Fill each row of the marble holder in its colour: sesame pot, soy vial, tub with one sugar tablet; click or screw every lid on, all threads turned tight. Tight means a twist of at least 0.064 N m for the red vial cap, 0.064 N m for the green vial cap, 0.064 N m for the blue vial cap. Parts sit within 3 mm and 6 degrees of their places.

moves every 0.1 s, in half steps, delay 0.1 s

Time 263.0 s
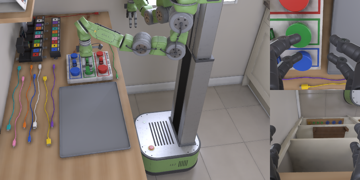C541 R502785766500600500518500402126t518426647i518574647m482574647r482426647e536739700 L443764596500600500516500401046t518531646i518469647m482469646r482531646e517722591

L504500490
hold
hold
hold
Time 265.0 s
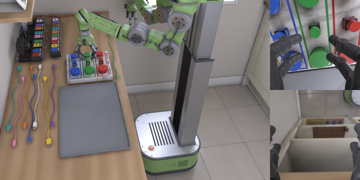C541 R502785766500600500518500402126t518426647i518574647m482574647r482426647e536739699 L439764623500600500600500500044t518530646i518470646m482470646r482529646e512713602

L502500498t500498500i500502500m500502500r500498500
L502516498t500492500i500508500m500508500r500492500
L502530498t500489500i500511500m500511500r500489500
L502534498t500489500i500511500m500511500r500488500
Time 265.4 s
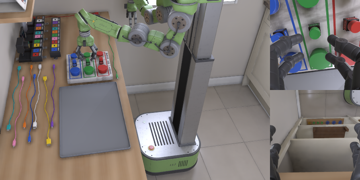C541 R502785766500600500518500402126t518426647i518574647m482574647r482426647e536739699 L439767623500600500600500500036t518526646i518474646m482474646r482526646e512714602

L502528498t500498499i500503499m500503499r500497499
L502518498t500491497i500514495m500514495r500485495
L502508500t500497500i500503500m500503500r500497500
L504502500t500501501i500499501
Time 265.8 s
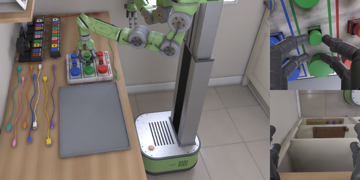C541 R502785766500600500518500402126t518426647i518574647m482574647r482426647e536739699 L439772623500600500600500500018t518518645i518483645m482485644r482514644e513717602

Lt500499500i500502500m500499501r500501501
Lt500490496i500517493m500513494r500486494
L502500498500502500500t500481491i500528486m500525487r500474486
L500500498500518500500t500480490i500529485m500525486r500474485
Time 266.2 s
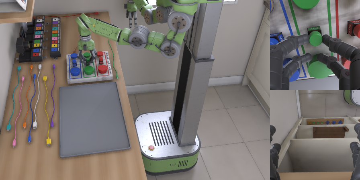C541 R502785766500600500518500402126t518426647i518574647m482574647r482426647e536739699 L439772623500600500600500499016t518517646i518484645m482491643r482508643e513718602

L496500498500540500500t500479491i500528487m500519491r500481490
L494500500500562500500t500481492i500527488m500517492r500483491
L492498502500576500500i500526488
L492498504500584500500t500483493i500526488m500516492r500484492
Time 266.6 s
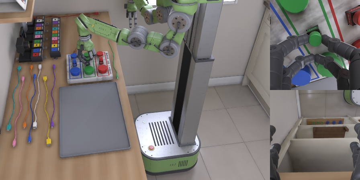C541 R502785766500600500518500402126t518426647i518574647m482574647r482426647e536739699 L437773623500600500594500466015t518515645i518484645m482494642r482505642e512718602

L492498504500586500500t500485493i500524489m500513493r500486493
L492498506502584500500t500486494i500522490m500512494r500488494e486514505
Re498504502 L494498508502584500500t500487495i500520492m500510496r500490495e486516507
L496498508500586500500t500488495i500519492m500509496
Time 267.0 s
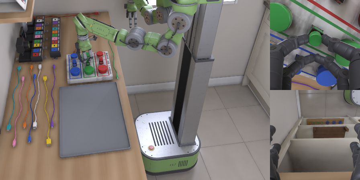C541 R502785766500600500518500402126t518426647i518574647m482574647r482426647e536740699 L435773625500600500549500413015t519516645i518484645m482494642r482505642e508722604

L498498510500582500500t499489496i500518493m500508497r500492496
L500498508500564500500t499490496i500518493m500507497r500493497
L502500504500544500500i500517493m500506497
L502498500500522500500t499490496i500516494r500494497
